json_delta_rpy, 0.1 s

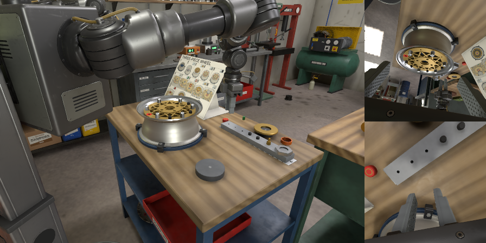R 556 -404 127, 0 0 -100, -78 -63 0, 28. L 535 110 307, -21 -60 -77, 94 -33 0, 110. Base. Camera -295 -621 477, 80 42 -43, 46 -89 -1

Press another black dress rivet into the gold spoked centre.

{"right": {"position": {"x": 0.4, "y": -19.6, "z": -10.7}}}
